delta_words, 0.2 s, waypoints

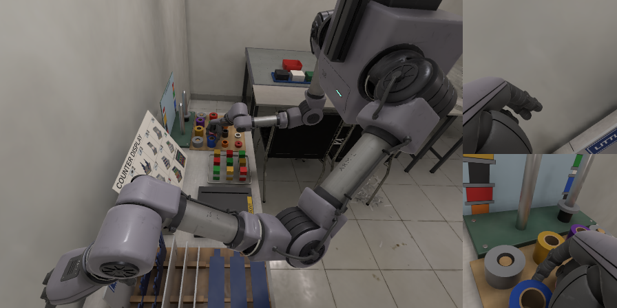R -48 762 946, -24 94 -24, -64 3 76, 29, tips 14 15 124, 23 73 126, 5 44 71, -11 40 63, -27 38 56. L -218 486 158, 0 100 2, 100 0 2, 96, tips 15 12 123, 26 -105 124, 5 -106 125, -16 -106 122, -40 -102 103. Base. Camera 1633, 5 68 74, 100 -7 0

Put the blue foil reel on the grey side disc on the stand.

R left 18 up 61 away 22 tipaway 0 close 15t502513498i499488497m500500495r500500495l500501497 L right 0 B500500500
